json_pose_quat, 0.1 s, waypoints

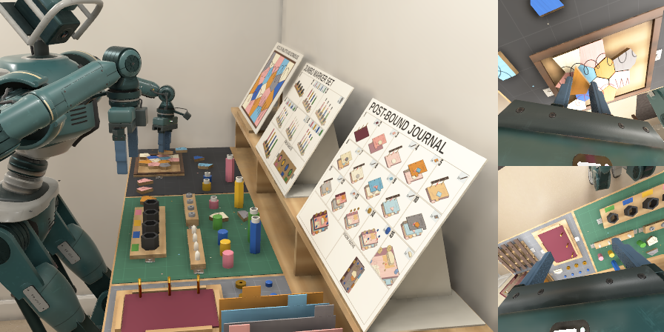R 311 -332 289, 1 0 -100, 0 100 0, 110. L 264 544 55, -6 -11 -99, -39 -91 12, 32. Base. Camera 550 -1457 652, 2 95 -31, 100 -1 2
{"right": {"position": [0.311, -0.332, 0.289], "rotation": [0.005, 0.000, 1.000, -0.002], "gripper": 0.110}, "left": {"position": [0.264, 0.544, 0.055], "rotation": [0.060, 0.978, -0.198, -0.018], "gripper": 0.032}, "base": [0.000, 0.000, 0.000]}

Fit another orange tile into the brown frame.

{"right": {"position": [0.311, -0.331, 0.290], "rotation": [0.000, 0.000, 1.000, 0.000]}, "left": {"position": [0.242, 0.564, 0.056], "rotation": [0.071, 0.996, -0.048, -0.011], "gripper": 0.026}, "base": [0.000, -0.001, 0.000]}
